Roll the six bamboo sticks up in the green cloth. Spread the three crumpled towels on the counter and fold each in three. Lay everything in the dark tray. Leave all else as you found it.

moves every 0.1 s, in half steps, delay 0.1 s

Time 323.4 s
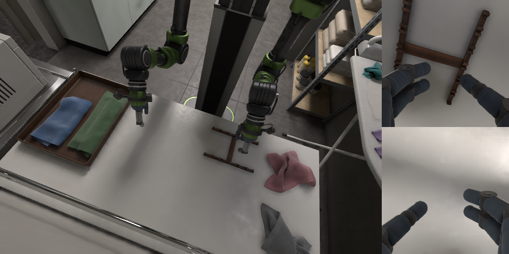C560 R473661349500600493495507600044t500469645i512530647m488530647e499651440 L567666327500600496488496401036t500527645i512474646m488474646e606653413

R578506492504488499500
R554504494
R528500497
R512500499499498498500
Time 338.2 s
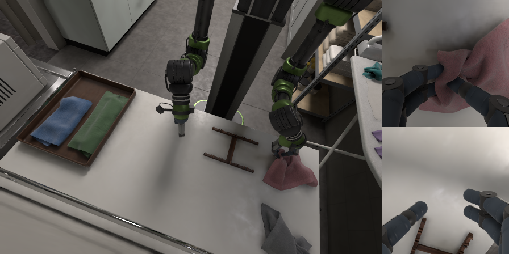C560 R506662340501600495489505599044t500469645i512530647m488530647e522651433 L614678322511599489595486471001t500509642i512490645m488491645e628653406

hold
hold
hold
hold
R512498497500496500500 L502498501501502502500
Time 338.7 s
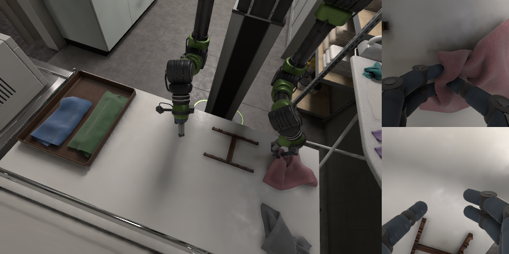C560 R505662340501600495489505599044t500469645i512530647m488530647e522651433 L614678322511599489595486471001t500509642i512490645m488491645e628653406

R524498490500492500500 L502498501501504504500
R548500477500484500500 L505500503500510508500
R570502467501476502500 L505500503501514512500
R590504458502468501500 L507500502502518516500t500491497
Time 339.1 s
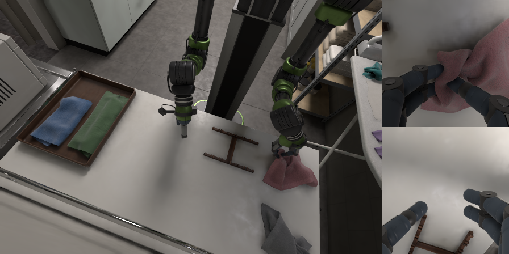C560 R510662338501600495483505598044t500469645i512530647m488530647e523651430 L614678322508599489594489468001t500509642i512490645m488491645e629653408

R601504451502464501500 L507500502503518518500
R606506447502464499500 L507500502501520518500
R608506447500464500500 L507500502501520518500m500507497
R608508449500464500500 L507500502502518516500t500491496i500509497
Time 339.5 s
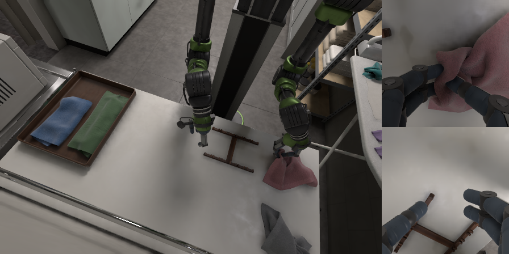C560 R530664327501600497460503592044t500469645i512530647m488530647e526649422 L615678322494599491589501455001t500508643i512490645m488491645e630653411

R609510451502464499500 L507500502502518516500m500508497
R609510451502466499500 L507502502504516515500
R609510451500466500500 L507502502504516515500
R611512452500468500500 L507500502504514514500
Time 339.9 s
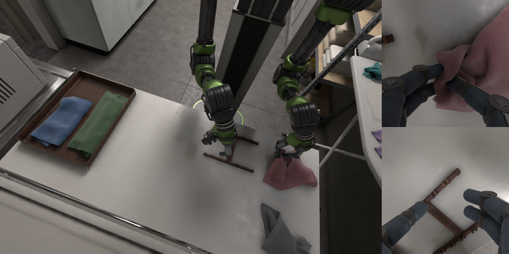C560 R550666318501600498442502581044t500469645i512530647m488530647e531645412 L616679322484599494584510447000t500508643i512490645m488491645e631653413

R610514452500468500500 L505500503504514514500
R610516454500470500500 L505500503504514514500
R610516454500470500500 L502500501503512512500
R608520455500472500500 L503500503503512512500
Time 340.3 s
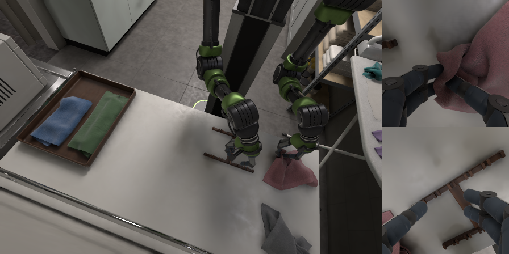C560 R570669310500600499427500569044t500469645i512530647m488530647e538640402 L617679322476597498578518440000t500508643i512490645m488491645e631653413

R607522457500472500500 L503500503505510511500
R601526461500474500500 L503500503504510509500
R594524463499476498500 L502500501504508507500
R579522469499480498500 L501500502502508508500
